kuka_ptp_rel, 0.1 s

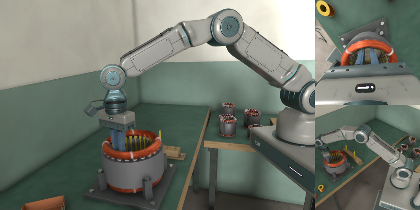R joints -1 49 3 68 -2 63 -45, 702 26 158, 1 0 -100, 76 -65 1, 16. Torso joints 491. Base. Camera 650 639 459, -12 -96 -27, -99 13 -4

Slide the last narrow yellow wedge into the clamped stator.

PTP_REL {A1 0.01, A2 -0.48, A3 0.03, A4 -0.30, A5 0.00, A6 0.77, A7 0.00}
GRIP(23.7)
